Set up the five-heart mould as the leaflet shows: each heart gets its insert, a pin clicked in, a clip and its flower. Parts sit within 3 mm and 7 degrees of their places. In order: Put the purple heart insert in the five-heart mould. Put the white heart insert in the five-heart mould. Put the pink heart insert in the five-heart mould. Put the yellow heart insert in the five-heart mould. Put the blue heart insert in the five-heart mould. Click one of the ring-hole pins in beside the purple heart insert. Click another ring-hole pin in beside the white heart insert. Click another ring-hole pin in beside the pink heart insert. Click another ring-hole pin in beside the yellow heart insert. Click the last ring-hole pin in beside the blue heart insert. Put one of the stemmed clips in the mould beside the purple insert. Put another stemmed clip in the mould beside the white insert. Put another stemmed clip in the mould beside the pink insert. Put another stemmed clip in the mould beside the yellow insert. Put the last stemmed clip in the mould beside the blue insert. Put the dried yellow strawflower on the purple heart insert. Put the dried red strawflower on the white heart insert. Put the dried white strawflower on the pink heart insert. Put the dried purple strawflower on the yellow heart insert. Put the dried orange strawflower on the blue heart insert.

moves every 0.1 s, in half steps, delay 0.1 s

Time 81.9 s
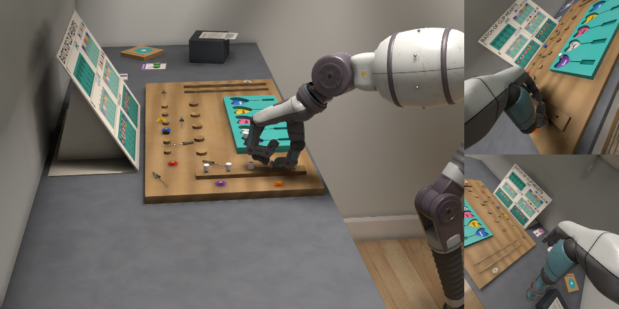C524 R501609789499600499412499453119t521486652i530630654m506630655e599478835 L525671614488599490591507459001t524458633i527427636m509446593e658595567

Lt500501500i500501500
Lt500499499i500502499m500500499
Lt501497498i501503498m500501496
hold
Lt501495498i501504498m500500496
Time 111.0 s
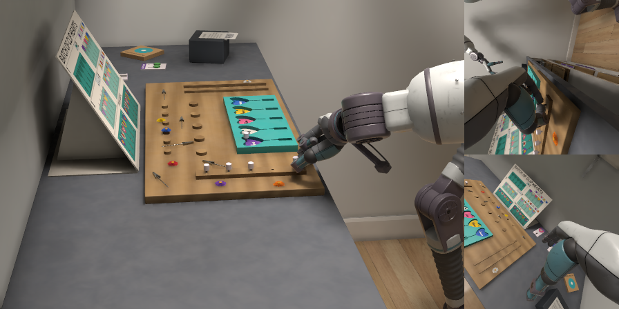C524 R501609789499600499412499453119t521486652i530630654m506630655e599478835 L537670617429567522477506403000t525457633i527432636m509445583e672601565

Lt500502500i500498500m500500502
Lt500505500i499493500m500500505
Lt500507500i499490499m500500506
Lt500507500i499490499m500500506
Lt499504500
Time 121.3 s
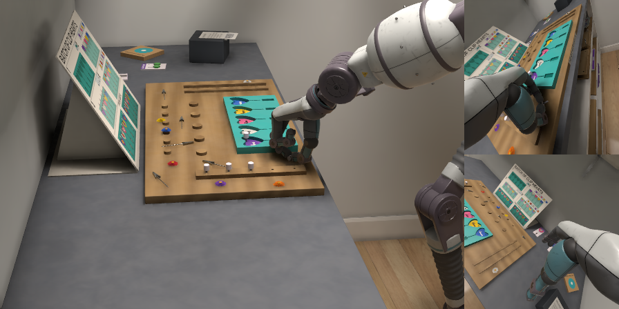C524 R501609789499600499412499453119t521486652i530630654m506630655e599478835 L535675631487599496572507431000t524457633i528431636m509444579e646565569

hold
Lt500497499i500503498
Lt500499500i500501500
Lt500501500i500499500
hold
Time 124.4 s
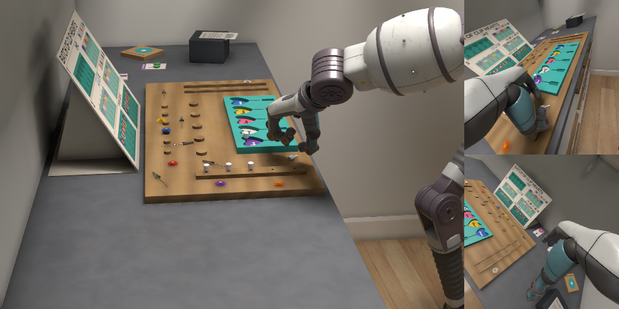C524 R501609789499600499412499453119t521486652i530630654m506630655e599478835 L538668630514595529579507440011t524464633i526419635m509446592e650579568

L506510492536492474500
L503506494523494484500
hold
L501502501
hold
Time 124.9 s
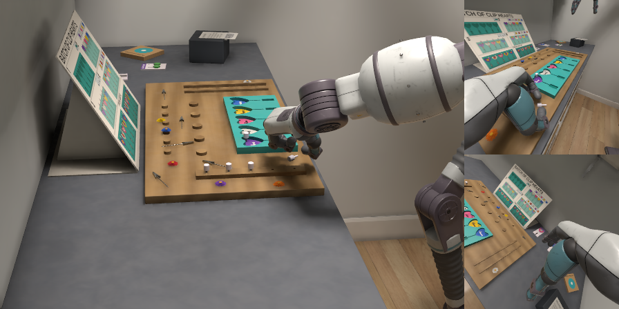C524 R501609789499600499412499453119t521486652i530630654m506630655e599478835 L539669629524585547583507444011t524464633i526419635m509446592e649587569

L500502500501500499500
hold
L500500500500500500500
L499500501
L491508505500504500500
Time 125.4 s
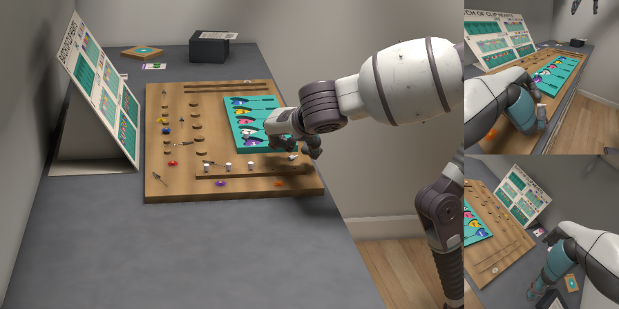C524 R501609789499600499412499453119t521486652i530630654m506630655e599478835 L539669629525584548583507444011t524464633i526419635m509446592e649587569

L486518511500508500500
L483526511499508501500
L486526508499506501500e474510513
L493520504500504500500
L497512503
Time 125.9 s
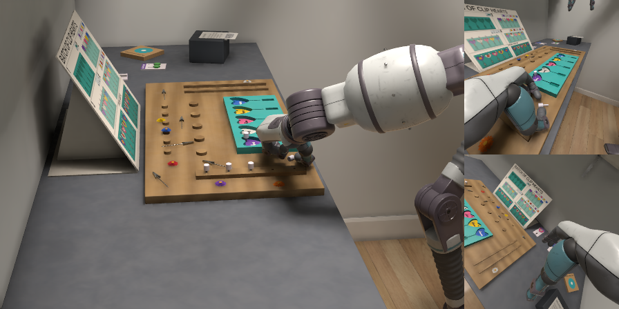C524 R501609789500600500412499453119t521486652i530630654m506630655e599478835 L536675632527585546579507440011t524464633i526419635m509446592e643591572

hold
hold
L500504500t499500500
hold
L500502500500500500500t498499500i500502500
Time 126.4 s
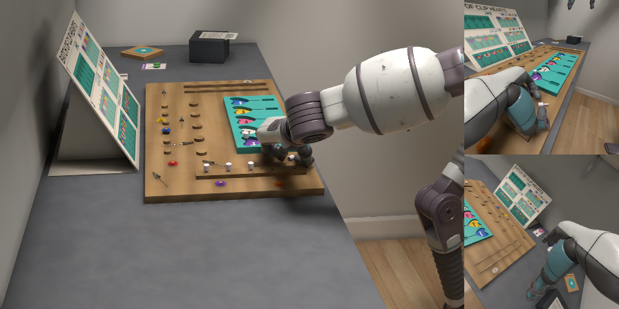C524 R501609789499600499412499453119t521486652i530630654m506630655e599478835 L536676632527585546579507440011t525464633i526419635m509446592e642591573

Lt499496500i501505500
hold
Lt499496500i500505500
Li500505500
Lt498498500i500505500
Lt499497500i501505500
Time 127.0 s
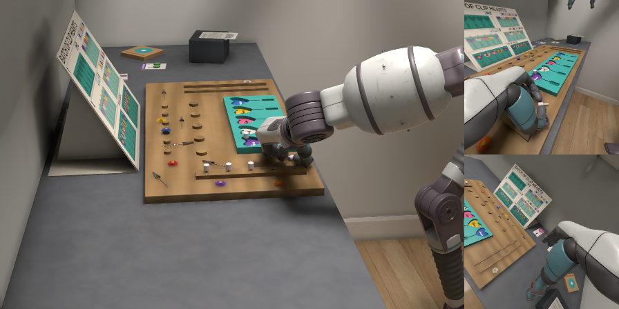C524 R501609789499600499412499453119t521486652i530630654m506630655e599478835 L536676632527585545579507440004t525461633i527427635m509446592e643591572

Lt499496500i501505500
Lt499495500i501505500
Lt499495500i500504500
Lt499499499i500501499
Lt499497497i500503497m500500497
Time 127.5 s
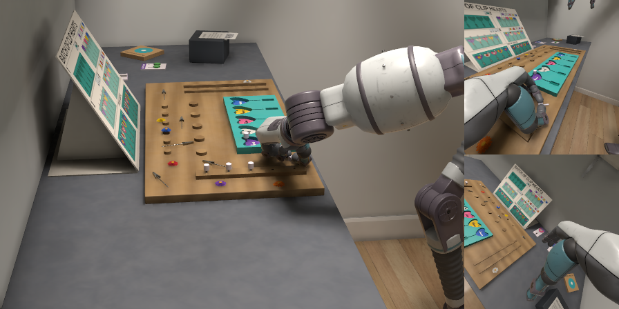C524 R501609789499600499412499453119t521486652i530630654m506630655e599478835 L536676632527585545579507440000t525457634i527432636m509446592e643591573

L500504500m500501496
Lt499495498i501505498m500500496
Lm500500496
Lm500500496
Lm500500496
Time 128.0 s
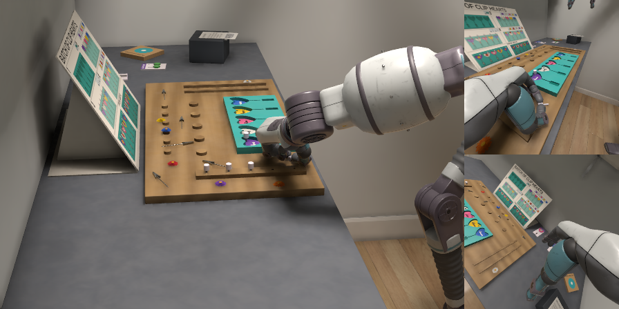C524 R501609790499600499412499453119t521486652i530630654m506630655e599478835 L536676632527585545579507440000t525458633i527432636m509446587e642591573

L500500497499500501500
L502492496494500505500m500500496
L502480493486498511500
L503468489471496522500t500496498m500499497
L505462485458494531500i501504498e540414473
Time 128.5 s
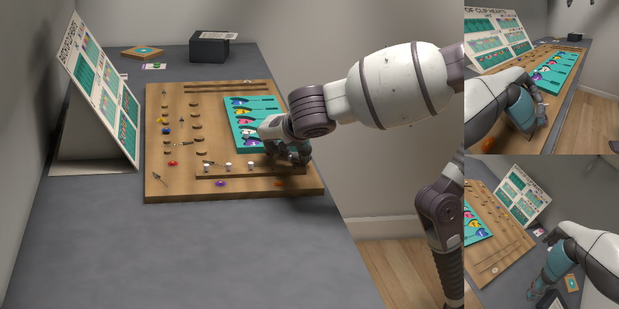C524 R501609789500600499412499453119t521486652i530630654m506630655e599478835 L536673630521590538580506440000t525457634i527432636m509446581e647585569

L505462485458494531500e535404478
L505468487462494530500i501505497m500499500e520402489
L505478487464496529500m500499499e506396500
L500484489470496523500t500495498e488402511
L502494493478498515500
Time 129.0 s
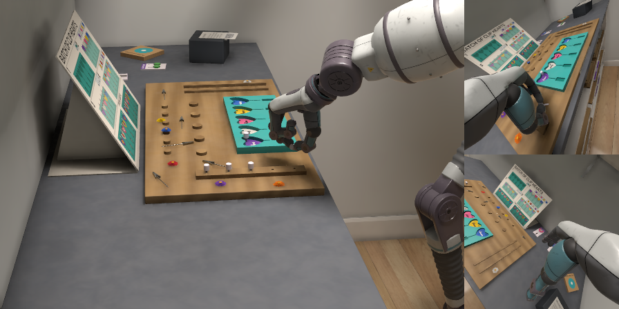C524 R501609789499600499412499453119t521486652i530630654m506630655e599478835 L536665625493600503581507442000t525458634i528432636m509444580e651558568

L502498493483498511500e484440515
L503498494483498511500
L504502496483498511500
L502504496483498511500t500496498i501504498
L500502492484498512500m500500501
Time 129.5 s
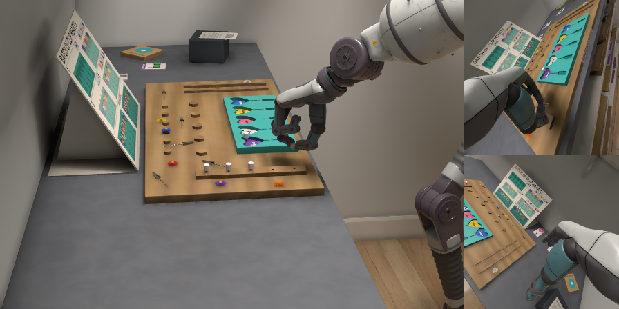C524 R501609790500600499412499453119t521486652i530630654m506630655e599478835 L536665623483598488581507442000t525457634i528432636m509444579e650551569

L502500490478498515500e546580476
L503502489468496522500i500504498m500501502e546594479
L502504484464494526500
L500506486464494529500t500495498i500505498m501500500
L500508486460496530500m500499498
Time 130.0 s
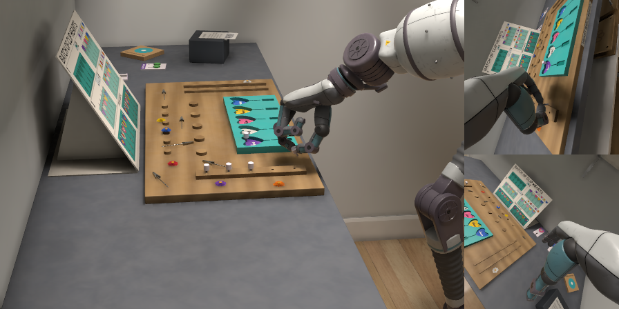C524 R501609789499600499412499453119t521486652i530630654m506630655e599478835 L536665619467586462582506444000t525458634i527432636m509445581e661575564

L502512487462496527500
L502514490473496520500i501505497
L502516493483498511500
L500512497491500505500
L500508500t500497498i501503498
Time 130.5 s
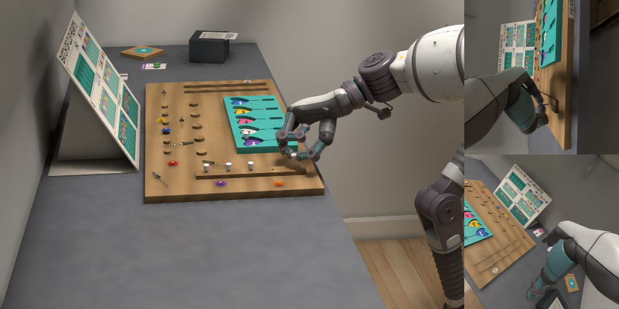C524 R501609789499600499412499453119t521486652i530630654m506630655e599478835 L535668615455568442583507445000t525458634i527432636m509444579e663587564

Lt500497499m500501502
Lm500501504
Lm500501504
Lm500500503
hold
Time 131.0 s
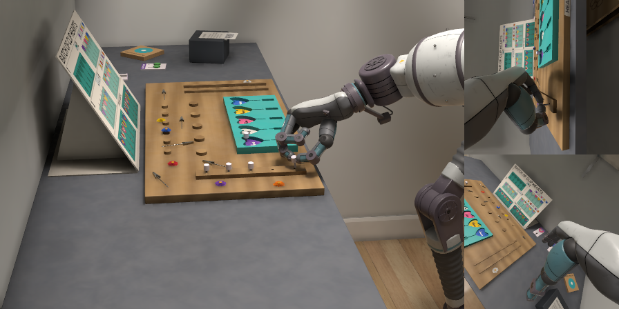C524 R501609789499600499412499453119t521486652i530630654m506630655e599478835 L535668615455567441583507444000t525458634i528432636m509445583e663588564

L503502503
Le496496501
L501504501
L500504500
L499506499
